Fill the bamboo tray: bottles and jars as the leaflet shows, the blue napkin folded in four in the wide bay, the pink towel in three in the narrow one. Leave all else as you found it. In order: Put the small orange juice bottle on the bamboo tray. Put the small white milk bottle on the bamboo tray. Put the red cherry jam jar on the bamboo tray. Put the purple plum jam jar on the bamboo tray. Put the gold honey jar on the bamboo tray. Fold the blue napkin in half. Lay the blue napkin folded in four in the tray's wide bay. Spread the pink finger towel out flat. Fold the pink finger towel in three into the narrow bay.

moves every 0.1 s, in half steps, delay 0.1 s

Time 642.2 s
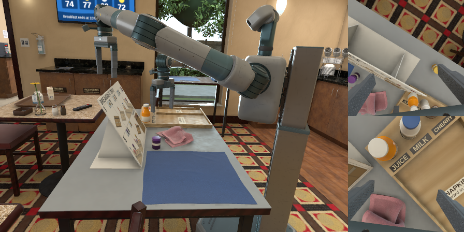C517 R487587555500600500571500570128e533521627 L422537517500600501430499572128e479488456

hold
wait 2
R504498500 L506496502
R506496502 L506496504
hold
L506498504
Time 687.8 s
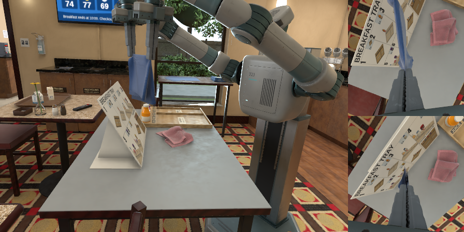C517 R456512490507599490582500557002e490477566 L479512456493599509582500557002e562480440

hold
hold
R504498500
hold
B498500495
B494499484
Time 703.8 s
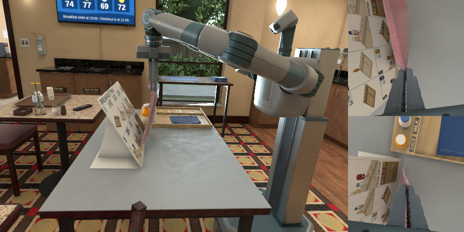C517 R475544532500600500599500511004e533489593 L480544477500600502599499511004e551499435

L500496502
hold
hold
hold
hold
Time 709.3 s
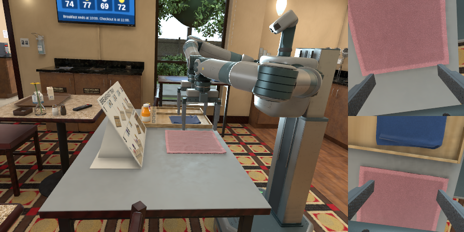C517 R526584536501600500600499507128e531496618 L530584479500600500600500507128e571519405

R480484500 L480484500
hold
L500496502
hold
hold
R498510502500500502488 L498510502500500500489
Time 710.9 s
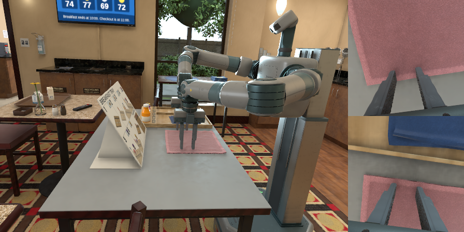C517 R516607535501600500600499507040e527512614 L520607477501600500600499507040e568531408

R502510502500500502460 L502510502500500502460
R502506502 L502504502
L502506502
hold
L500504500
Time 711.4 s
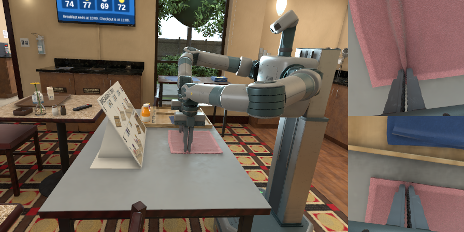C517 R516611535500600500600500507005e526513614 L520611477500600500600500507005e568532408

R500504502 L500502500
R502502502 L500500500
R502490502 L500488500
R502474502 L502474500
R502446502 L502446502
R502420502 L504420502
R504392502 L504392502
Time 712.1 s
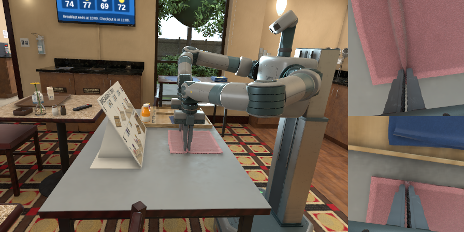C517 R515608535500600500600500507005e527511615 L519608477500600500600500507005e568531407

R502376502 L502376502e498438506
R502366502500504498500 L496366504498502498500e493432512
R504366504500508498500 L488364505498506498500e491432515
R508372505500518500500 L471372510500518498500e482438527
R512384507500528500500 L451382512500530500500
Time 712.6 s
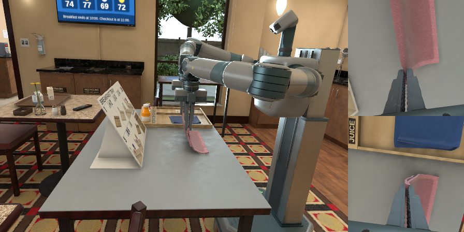C517 R516582535500600500600500505005e531497617 L519582477500600500600500505005e568518408

R515400509500538500500 L435398517500538500500
R515412509500544500500e526440502 L426412521498544502500
R516420507500546500500 L424420524500546502500
R514422503500548500500 L424424526500546502500
R514422499500546500500 L426422528500546502500
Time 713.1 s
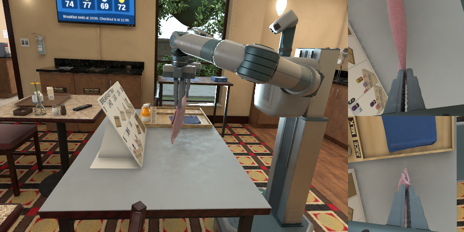C517 R518560536500600500598500478005e537482619 L505560480501600500598499478005e561508418

R514422497500546500500 L427422533498546502500e456458581
R512424495500546498500 L429424537498546502500e463442585
R511424493500546498500 L429424539500546502500e465440592
R509428489500544500500 L433426537500544502500e467448594
R507434488500540500500 L439432536500540502500
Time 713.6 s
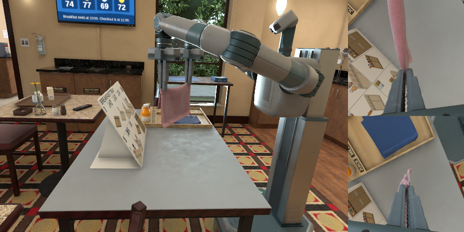C517 R520544535500600500584500446005e542472618 L489544487501600500584499446005e552497435

R507450490500532500500 L456448529500532502500
R504464494500522500500 L470464520500522502500
R504480498 L485480511500512502500
hold
hold
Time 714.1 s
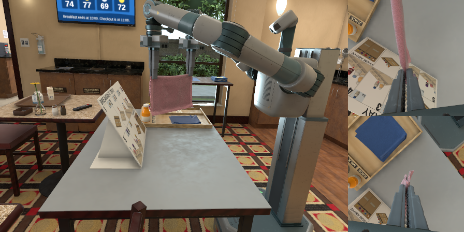C517 R521534533500600500570500429004e546465615 L479534493501600500570500429004e548492449

R502498500
hold
hold
hold
B500500497
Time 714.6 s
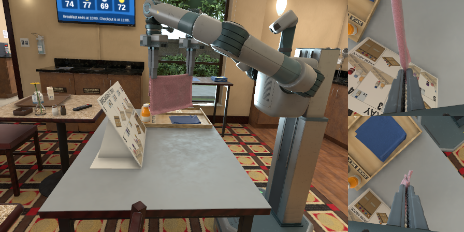C517 R521533533500600500570500429004e546465615 L479533493500600500570500429004e548491449

B500500488
B500500476
B500500464
B500499452
L504498504498500502500 B501499442
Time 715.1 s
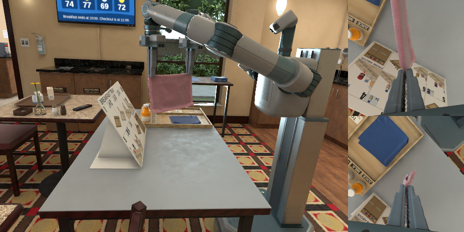C517 R521533541500600500566500425004e551465621 L476534503500600501565500424004e542491456

B501500434
B501500427
B500499423
B500499421
B500500422
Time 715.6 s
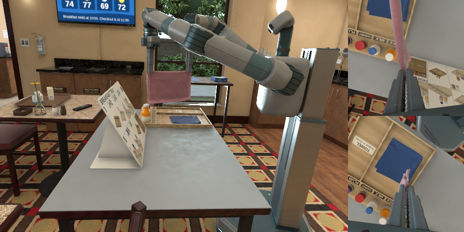C517 R523534575500600500545500411004e572465645 L470534549500600500545500411004e523491486

B500500424
B501499428
B501499435
L502498500 B500500444
B500500454
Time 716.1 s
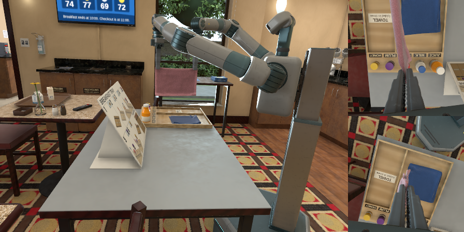C517 R535533609500600500520500402004e601465663 L478533598500600500520500402004e511491524

R502498496502502500500 B500500465
R502498496 B500500478
hold
hold
hold
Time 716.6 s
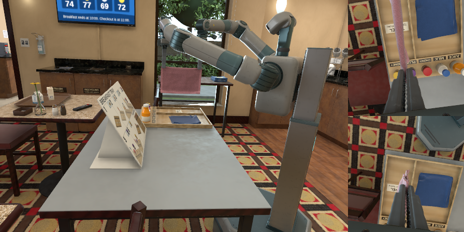C517 R543534622500600500508500400004e614465668 L485533618500600500509500400004e510491540

B500500499
hold
hold
hold
hold
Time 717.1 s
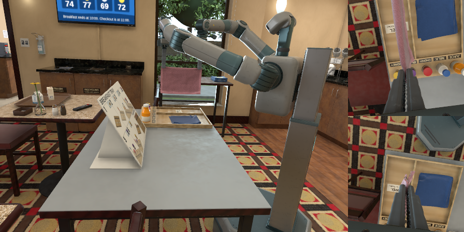C517 R543534622500600500508500400004e614465668 L484534618500600500508500400004e509491540

hold
hold
hold
hold
hold
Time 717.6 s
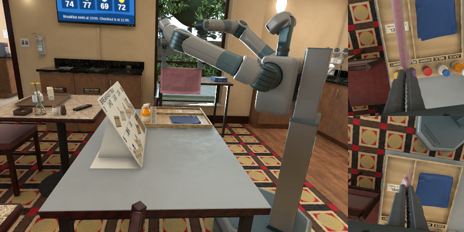C517 R543534622500600500508500400004e614465668 L484534618500600500508500400004e509491540

hold
hold
hold
hold
hold
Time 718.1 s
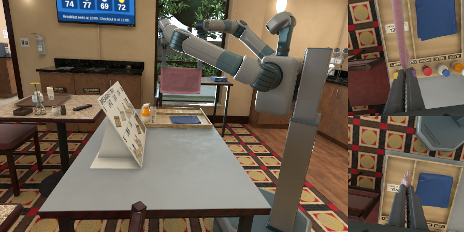C517 R543534622500600500508500400004e614465668 L484534618500600500508500400004e509491540

hold
hold
hold
hold
hold
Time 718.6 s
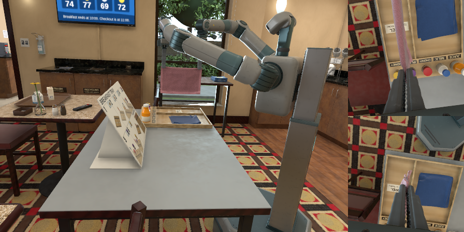C517 R543534622500600500508500400004e614465668 L484534618500600500508500400004e509491540

hold
hold
hold
hold
hold
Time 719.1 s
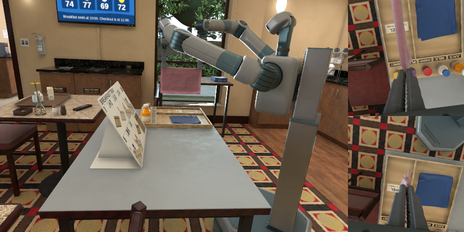C517 R543534622500600500508500400004e614465668 L484534618500600500508500400004e509491540

hold
hold
hold
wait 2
R502500500 L504500498
R504512500 L504512498
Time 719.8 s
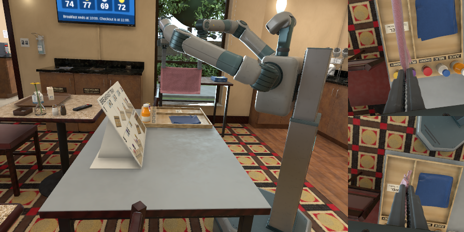C517 R543534622500600500508500400004e614465668 L484534618500600500508500400004e509491540

R504528500 L504528498
R504556500 L504556500
R504582500 L504582500
R504600498 L504602500500502500500
R506608500 L504608500e479558488
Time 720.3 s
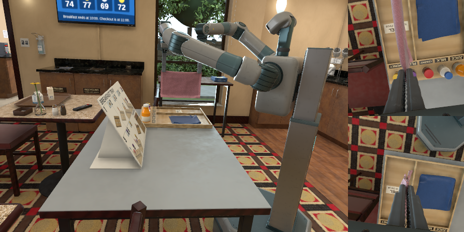C517 R543542622500600501508501400004e613468670 L485542618500600500509500400004e507496538

R506608502500502502500 L506608502502502498500e483554491
R505604508502502502500 L507604509504502498500
R504594520506502500500e479540510 L504594520508502501500
R501582534510500501500e482530505 L501582534512500501500
R501572546514500501500 L499572546514500501500
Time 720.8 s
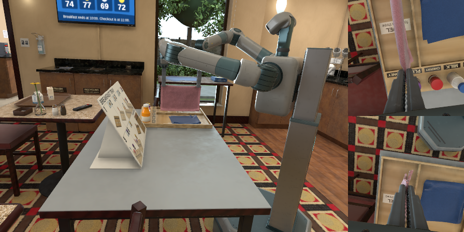C517 R544565624500600502507502400004e609478674 L485565619500600502507502400004e503508535

R500566554518500501500 L500566554518500501500
R499562560520500502500 L499560562518500503500
R497560564520500502500 L499558564520500504500
R497556566518500503500 L497556566520500502500
R497556566518500503500 L497556566520500502500
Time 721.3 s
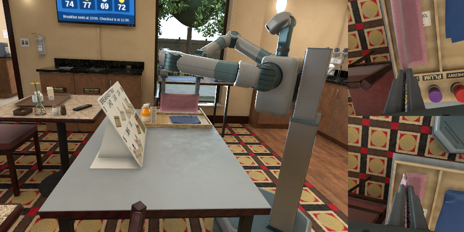C517 R543580635500599513507513401004e606483675 L485580631499599513507513401004e503518539

R497556560518500503500 L497558560518500501500
R498556548516500501500 L498556548516500503500
R501544510508500501500 L501542510508500503500
R504530470500500500500 L504528470500500500500e494512475
R506522442492500499500 L507520440494500500500
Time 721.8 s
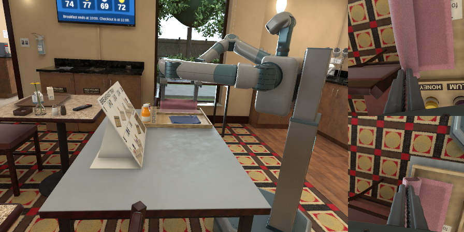C517 R542592647498597524507524403004e604488676 L484592642499597524507524403004e503528542

R507522432490500499500 L507522432490500499500
R507528434488500499500e475522486 L507530432488500499500
R507534436488500499500 L507534438486500499500
R507534440488500499500 L507536440488500497500
R507532440490500499500 L507532440488498499500
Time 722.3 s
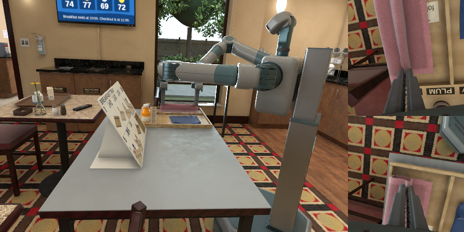C517 R543598635499598518507518402004e598491673 L485598631498598519507519402004e500529533

R506526444490500501500 L506526444490500499500
R506520450492500501500 L506518448492500499500
R507512458492500501500 L505512456494500500500
R507508464494500500522 L505508464496500500522
R506504476 L504504476
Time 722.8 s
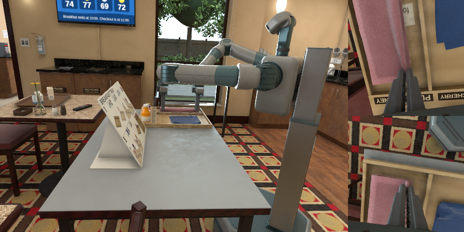C517 R544604622499599511507511401004e594496670 L486605618499599512507512401004e499531526

L505500490498500500500
hold
hold
L502498500
hold
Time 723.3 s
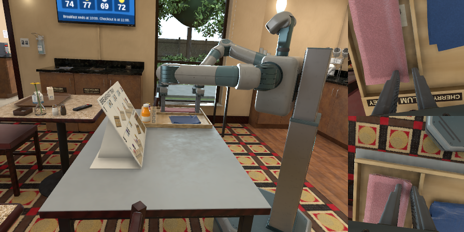C517 R544605619499599510507510401026e593497669 L486605615499599510507510401026e499531524

hold
R502496500 L502496500
R502486500498500500500 L502486500496500500500
R502470500494500500510 L502470500492500499510
R502442500488500499500 L504440500488500499500
R502416500484500499540 L504412500484500499540e509448539
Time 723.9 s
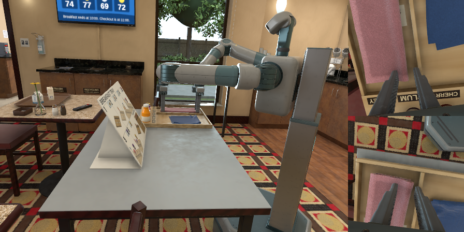C517 R544603619500600509507509401035e594496670 L485604615500600508507508401031e499530525

R504392500486500499540 L504388500486500499540e511432539
R502378500490500499540e541446513 L504376500490500499540
R502378500496500500539 L504378500496500500539
R502386498498500500523 L502386498498500500523
R502414498 L500414498
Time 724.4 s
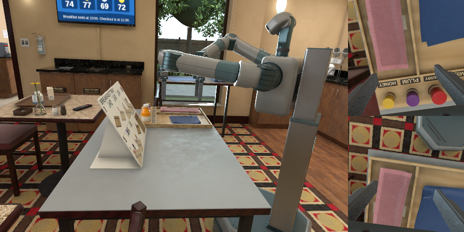C517 R544579619500600500507500400127e603486674 L486579615500600500507500400127e501516531

R502440500 L502440500
R502470500 L502468500
R502486500
hold
hold
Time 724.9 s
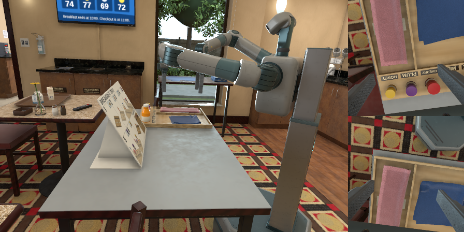C517 R544569619500600500507500400128e606480674 L486569615501600500507500400128e502510532

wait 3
R502500498 L502498498
hold
hold
R502498498
hold
hold
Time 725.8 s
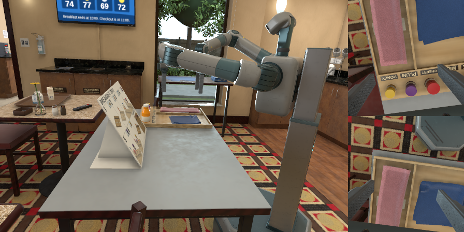C517 R544569619500600500507500400128e606480673 L486569615501600500507500400128e502510531

hold
hold
hold
hold
hold
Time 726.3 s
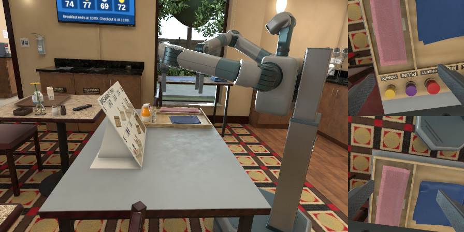C517 R544569619500600500507500400128e606480673 L486569615501600500507500400128e502510531

done
